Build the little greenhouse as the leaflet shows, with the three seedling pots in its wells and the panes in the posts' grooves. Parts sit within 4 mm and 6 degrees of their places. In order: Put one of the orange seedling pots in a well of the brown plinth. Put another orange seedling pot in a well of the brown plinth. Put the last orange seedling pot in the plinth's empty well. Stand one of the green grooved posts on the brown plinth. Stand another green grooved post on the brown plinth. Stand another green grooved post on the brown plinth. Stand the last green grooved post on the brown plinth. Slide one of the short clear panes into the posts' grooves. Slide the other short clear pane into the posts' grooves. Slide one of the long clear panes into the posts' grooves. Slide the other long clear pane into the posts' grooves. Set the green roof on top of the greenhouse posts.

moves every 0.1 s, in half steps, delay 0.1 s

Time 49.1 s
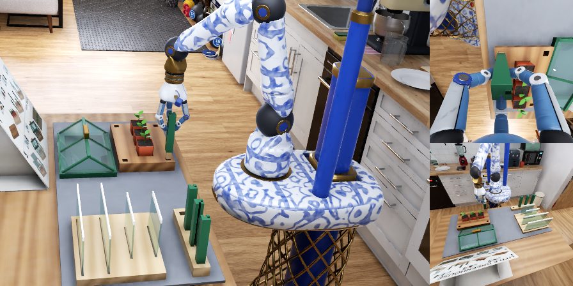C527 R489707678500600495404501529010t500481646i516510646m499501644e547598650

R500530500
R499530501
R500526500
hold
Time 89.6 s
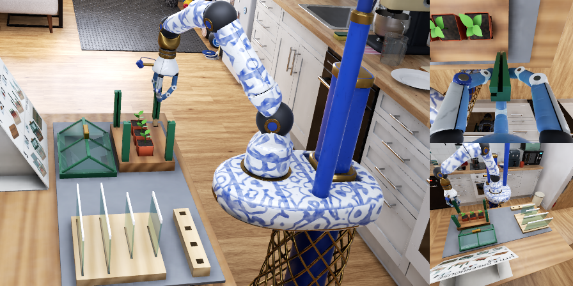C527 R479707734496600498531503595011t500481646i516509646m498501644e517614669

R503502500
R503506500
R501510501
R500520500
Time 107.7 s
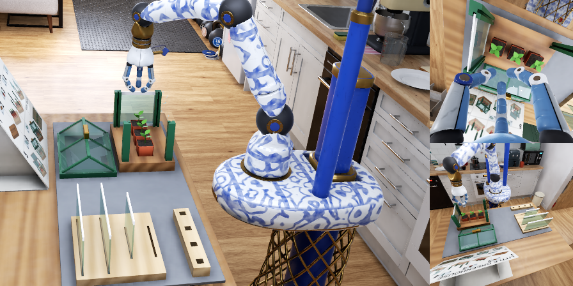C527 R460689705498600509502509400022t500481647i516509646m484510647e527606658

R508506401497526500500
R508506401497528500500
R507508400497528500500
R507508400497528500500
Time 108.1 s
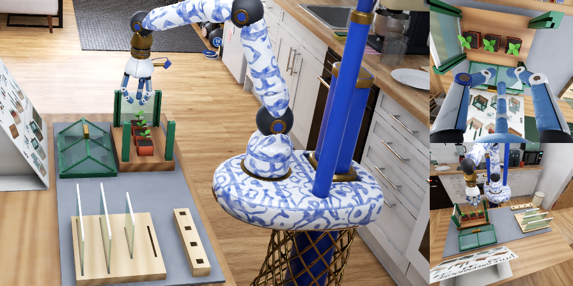C527 R461690684498600508482507402022t500481647i516509646m484510647e534602651

R507510402497528500500
R507510402496528501500
R505510401496528501500
R508510401497528500500
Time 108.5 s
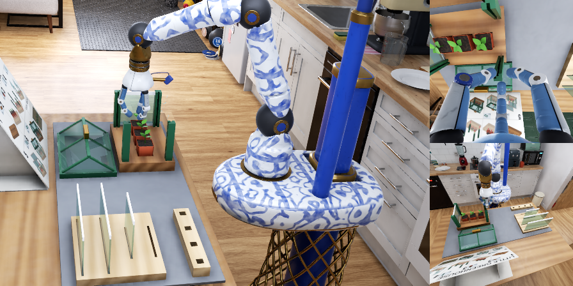C527 R462692662498600506461505408022t500481647i516509646m484510647e538601646

R508512401497528500500
R507512402497526500500
R507512402497526500500e498504467
R507512402497528500500e498506465
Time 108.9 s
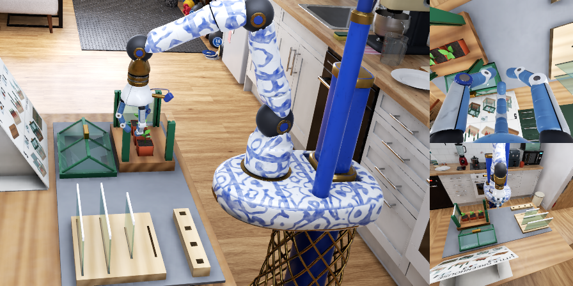C527 R464695640499600505443504418022t500481647i516509646m484510647e539601641

R507510402497528503500
R508512401497528503500
R507512402497526500500
R507512402497526500500
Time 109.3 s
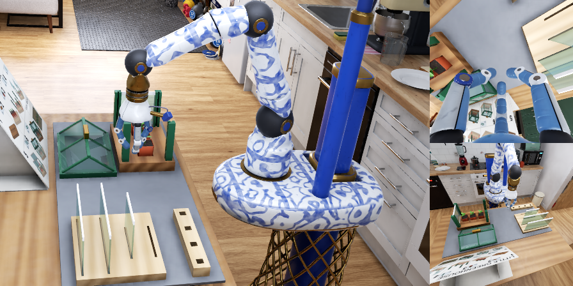C527 R465698618499600504427502432022t500481647i516509646m484510647e538603634

R507512402497528500500
R507512402497528500500
R507512402497528500500
R507512402496528501500
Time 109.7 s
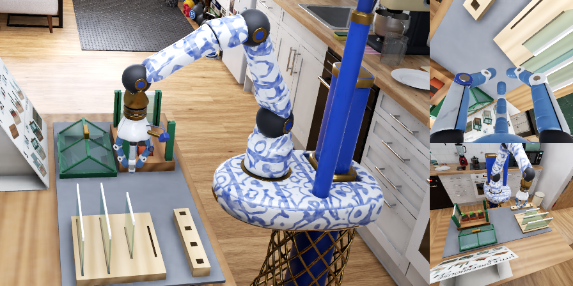C527 R466700597500600503414502448022t500481647i516509646m484510647e535606624

R507512402496526501500
R507510405497526500500
R507510414497524500500
R504508436499518501500
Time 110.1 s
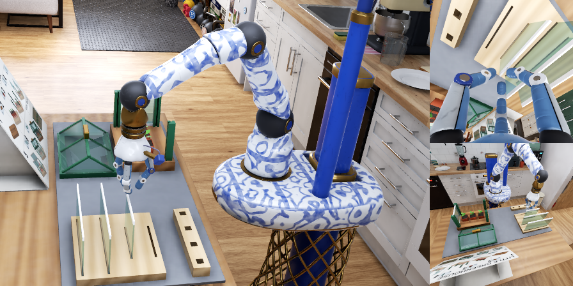C527 R468703575501600501406501467022t500481647i516509646m484510647e533612614

R503506458499512501500
R501502479
hold
hold
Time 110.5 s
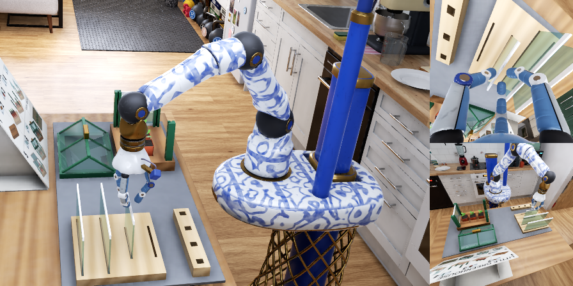C527 R468704565500600501403500476022t500481647i516509646m484510647e532616608

hold
R499520501e503504492
R499540501499502501500
R500556500
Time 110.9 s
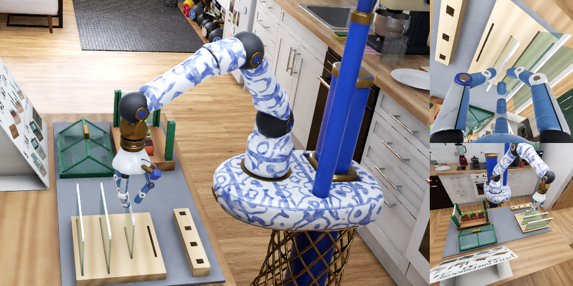C527 R468706565500600500403500476022t500481647i516509646m484510647e532616608

R499562501
R499552501
R501534501
R501516501
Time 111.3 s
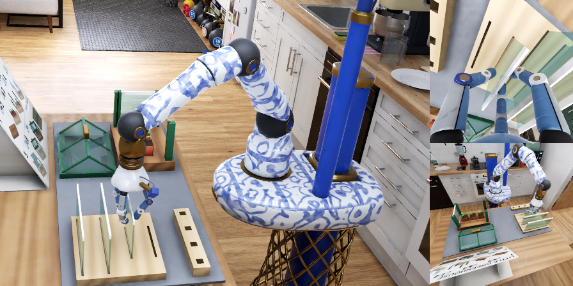C527 R468718565500600500403500477022t500481647i516509646m484510647e529620605

hold
hold
R500500500t500504500i498499500m503498500
Rt500506500i496498500m505497500
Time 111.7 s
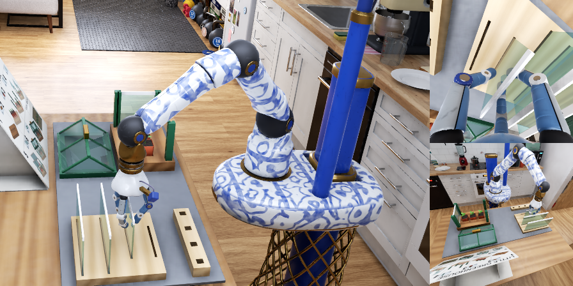C527 R468720565499600500403499477022t500481647i516509646m484510647e529620604

hold
Rt500506500i496498500m505497500
Rt500506500i496497500m505497500
Rt500506500i496497500m505497500
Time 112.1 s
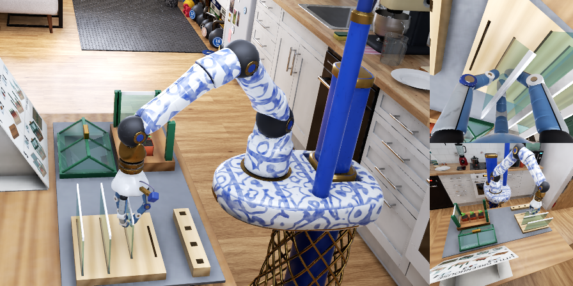C527 R468720565499600500403499477010t500488647i512507647m489507647e529620604

Rt500501499i496497500m506496499
Ri500500499m506495499
Rt500506497i496497497m505495496
Rt500511496i492495495m508494494
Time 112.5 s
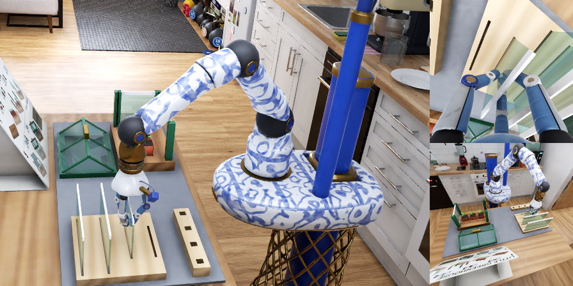C527 R468720565499600500403499477005t500488647i510506647m494505648e529620604

Rt500512495i490494494m509493492
Ri491494495
hold
Ri493494496m507492495
R500498500499500501500
hold
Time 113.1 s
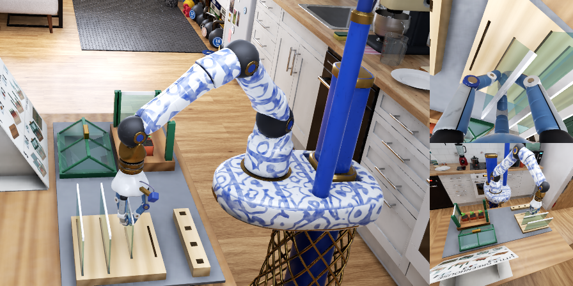C527 R468720565499600499403499477002t500490647i507506645m495506646e529620604

hold
R500476500
R500450503
R500418508500496500500
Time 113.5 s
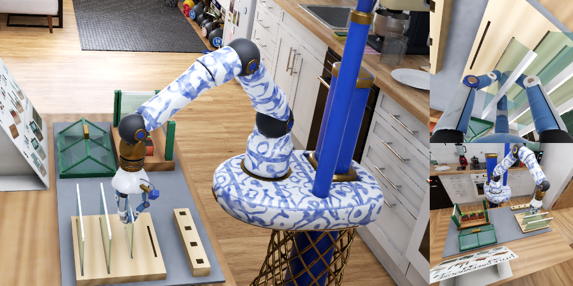C527 R468717565499600499403499477002t500490647i507506646m495506646e530619605

R500398517500492500500
R502398544501482499500
R502412575501468499500
R502432598501458499500
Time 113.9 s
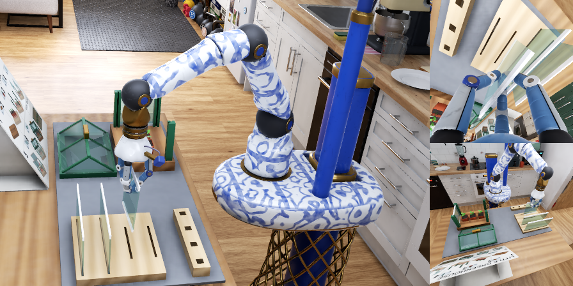C527 R468694574499600499407498463002t500490647i507506645m495505646e535609617

R505448609503454500500
R505460615504452499500t500511494m506492495
R503466619504448499500
R502472620503448497500
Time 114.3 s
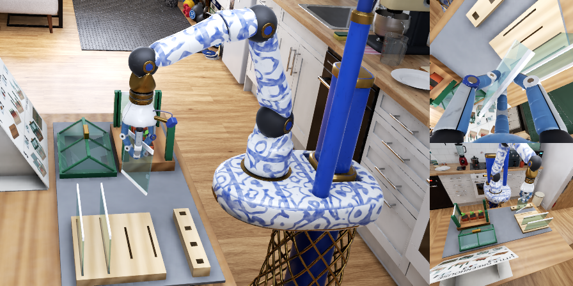C527 R469686595499600500423499437002t500490647i507506645m495505646e540603628

R503472622503448497500
R503472622504448499500
R505472620504448499500
R505474620503450497500
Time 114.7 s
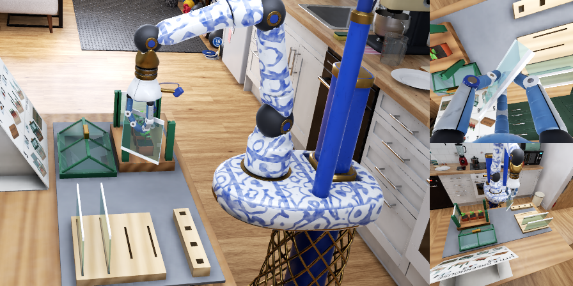C527 R470679625499600501457501410002t500490647i507506645m495505646e548598642

R503476619503448497500
R503478622504448499500
R503480622503448500500
R505488620501450499500
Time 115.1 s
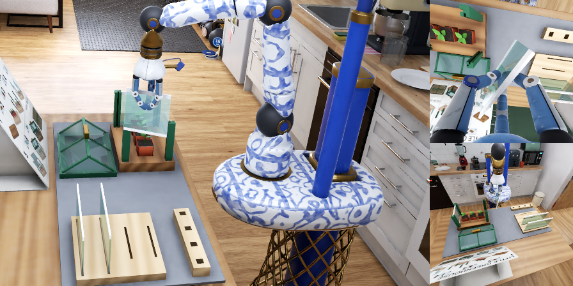C527 R471675647499600502490502401002t500490647i507506645m495505646e551597647

R503496613503452497500
R502508583504464499500
R502518552503478500500t499512494m505492496
R502516524503490500500
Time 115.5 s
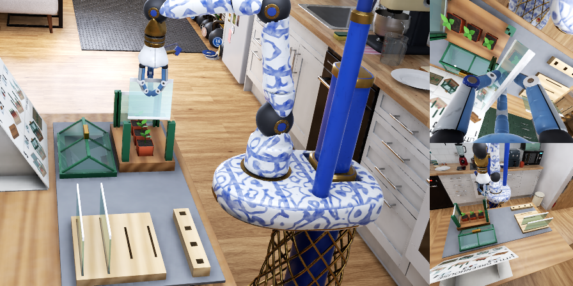C527 R472675668499600503520503402002t500490647i507506645m495505646e551597650

R500506508
hold
R500498500
hold
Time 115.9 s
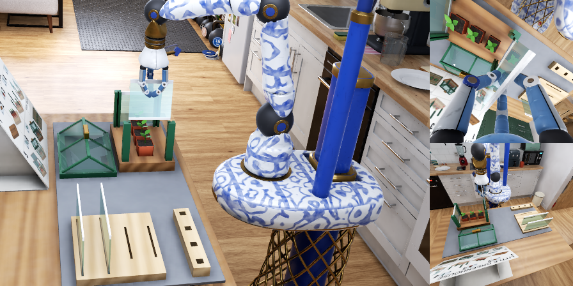C527 R472676670499600504523504403002t500491647i507506645m494506646e550597651

R501504499504496501500
R503508497506494503500
R503514497506496503500
R503520500
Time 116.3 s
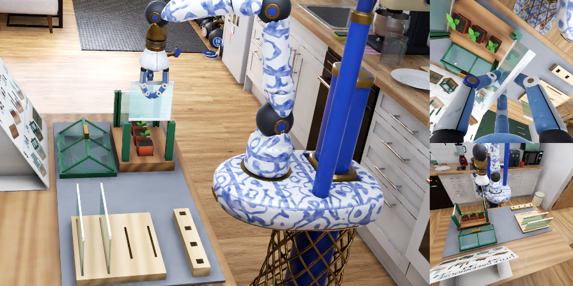C527 R473678670498600506525507403002t500491647i507506645m494506646e551597651

R500520500500500500500
R500516500
R500510500
hold
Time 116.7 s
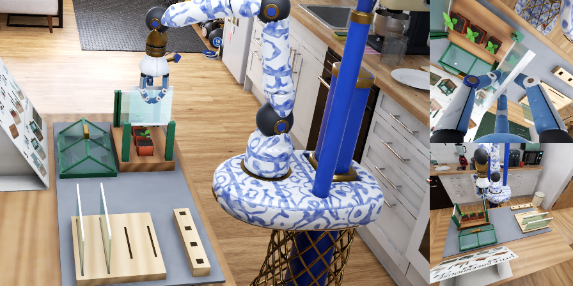C527 R473682670498600507525507404002t500491647i507506645m494506646e551597651

hold
hold
R500518500
R500538500
R500562500
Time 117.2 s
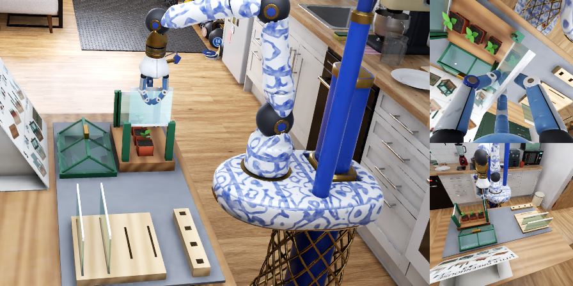C527 R473684670498600507525507404002t500491647i507506645m494506646e550597650

R500578500
R501584501e462510482
R501582501
R501568499
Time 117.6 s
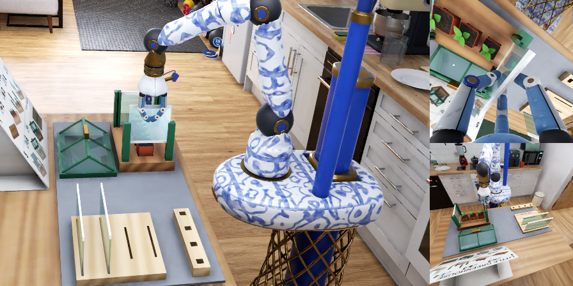C527 R472699670498600507525507404002t500491647i507506645m494506646e543599648

R500550500
R500532500
R500522500
R500512500
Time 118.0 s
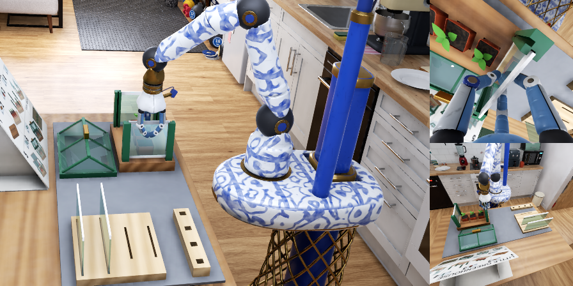C527 R472711670498600507525507404002t500491647i507506645m494506646e536601646

hold
Rt499512494i495493496
hold
Rt499509495i496495497m503494497
Rt500503498i499498499m501498499
Rt500499500i501500500m499500500
Rt500499500i501501500m499501500
Rt500499500i502501500m498501500
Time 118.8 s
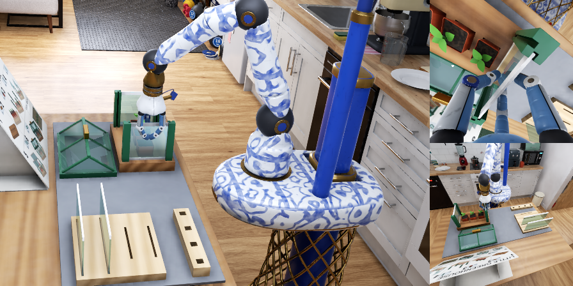C527 R472713670497600507525507404003t500489647i507506645m494506646e536602646

Rt500498500i502501500m498501500
Rt500494499i506503500m494503500
Rt500494499i507503501m493502500
Rt500496499i505501501
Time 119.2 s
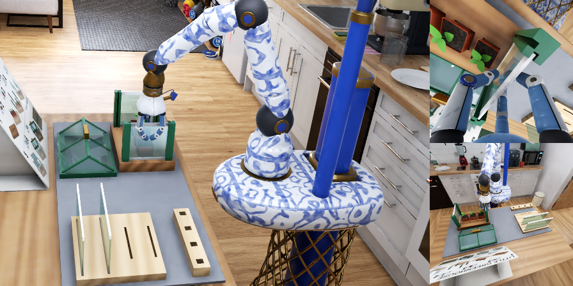C527 R472713670498600507525507404014t500484647i512509646m489508646e536602646

Rt500499500
hold
hold
hold
